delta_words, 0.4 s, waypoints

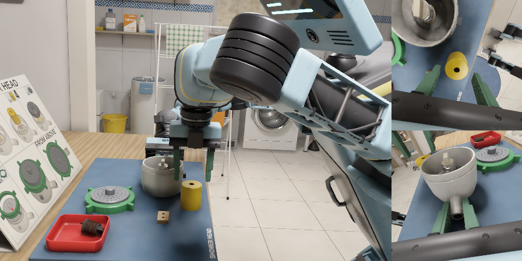R -66 376 931, 4 42 -91, -100 1 -4, 21. L 10 315 779, 0 100 0, 100 0 3, 60. Base. Camera 1254, 1 26 97, 100 -6 0

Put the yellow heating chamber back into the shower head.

R right 0 tipaway 0 close 21 L down 28 tipaway 0 B500500500
